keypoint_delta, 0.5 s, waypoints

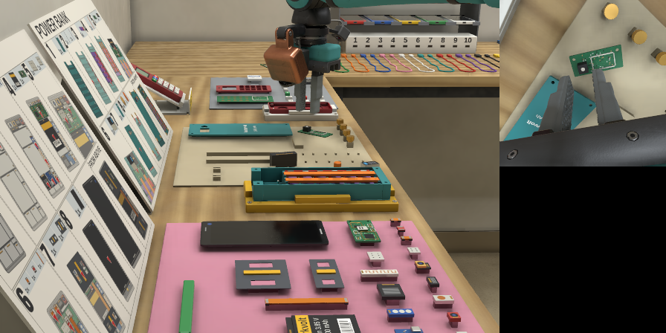R 114 332 1385, 0 100 0, 79 0 -61, 22. Camera 1208, 0 31 95, 100 -1 0

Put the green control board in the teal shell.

R500536500500500499500500500
